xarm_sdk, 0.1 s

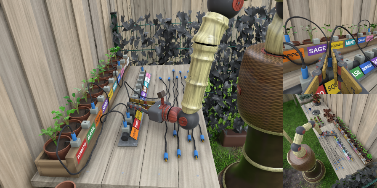R 698 159 85, 84 -53 -6, -53 -85 2, 12. Base. Camera 524 1026 579, 13 -88 -45, -99 -11 -7
arm.set_servo_cartesian([697.7, 159.4, 85.2, 163.5, -86.3, -15.6])
arm.set_gripper_position(77)
base.move(0.0, 0.0, 0.0)

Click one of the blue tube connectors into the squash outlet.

arm.set_servo_cartesian([694.7, 156.6, 68.7, 160.7, -84.7, -12.9])
arm.set_gripper_position(0)
base.move(0.1, 0.0, 0.0)
